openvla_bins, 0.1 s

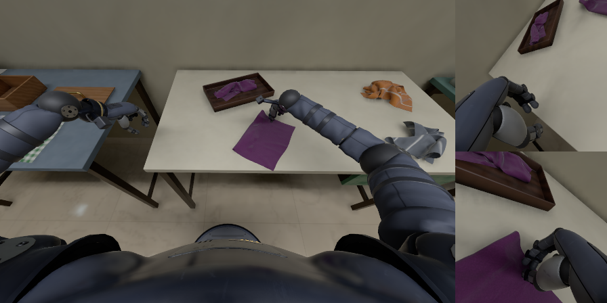R 220 -164 753, 0 54 84, 17 -83 53, 3, tips 15 38 124, 24 56 126, 6 56 125, -10 40 66, -22 39 60. L -333 -92 579, 4 48 88, -49 78 -40, 25, tips 15 -27 124, 24 -67 125, 7 -67 125, -10 -40 66, -21 -39 60. Base. Head 0 57. Camera 1401, 0 -54 -84

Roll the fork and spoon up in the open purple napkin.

133 134 124 128 134 139 14 128 128 128 128 128 128 128 128 128 128 128 128 128 128 128 128 128 128 128 128 128 66 128 128 128 128 128 128 128 128 128 128 128 128 128 128 128 128 128 128 128 128
